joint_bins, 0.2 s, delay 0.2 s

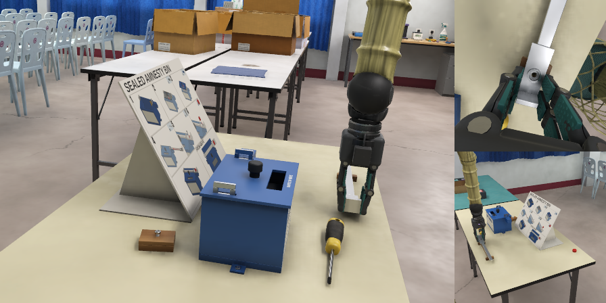R joints 141 -6 23 132 -51 -13 162, 497 -35 37, 1 1 -100, -100 1 -1, 32. Torso joints 564. Camera 600 936 425, 16 -94 -30, -98 -19 7

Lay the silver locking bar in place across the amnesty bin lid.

135 146 129 131 122 114 95 0 128
